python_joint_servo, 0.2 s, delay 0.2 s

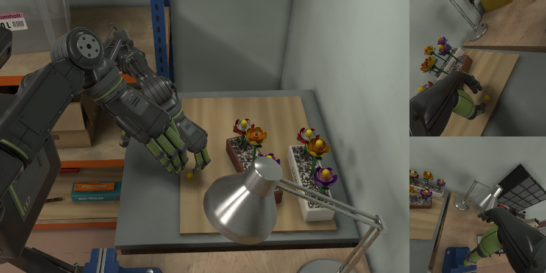R joints 146 20 -95 92 -74 99 -97, 401 -50 396, 0 0 -100, 97 -25 0, 96, tips 15 -12 123, 21 106 124, 4 106 125, -13 107 122, -28 104 102. L joints 62 68 -57 130 65 -72 37, 420 218 67, -2 0 -100, -92 39 2, 31, tips 15 -24 124, 24 -70 125, 7 -70 125, -10 -40 66, -21 -39 59. Torso joints 384. Base. Camera 567 -610 998, -9 71 -70, 99 13 0
right.servo_j([2.550, 0.357, -1.657, 1.609, -1.296, 1.735, -1.696])
right.gripper.move(0.096)
right.move_thumb(0.015, -0.012, 0.123)
right.move_index(0.021, 0.106, 0.124)
right.move_middle(0.004, 0.106, 0.125)
right.move_ring(-0.013, 0.107, 0.122)
right.move_little(-0.028, 0.104, 0.102)
left.servo_j([1.083, 1.179, -0.998, 2.261, 1.139, -1.259, 0.647])
left.gripper.move(0.031)
left.move_thumb(0.015, -0.024, 0.124)
left.move_index(0.024, -0.070, 0.125)
left.move_middle(0.007, -0.070, 0.125)
left.move_ring(-0.010, -0.040, 0.066)
left.move_little(-0.021, -0.039, 0.059)
torso.move(0.384)
base.move(0.000, 0.000, 0.000)

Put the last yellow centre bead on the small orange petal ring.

left.servo_j([1.005, 1.178, -1.033, 2.270, 1.027, -1.184, 0.666])
left.gripper.move(0.032)
left.move_thumb(0.015, -0.023, 0.124)
left.move_middle(0.006, -0.070, 0.125)
left.move_little(-0.022, -0.039, 0.059)
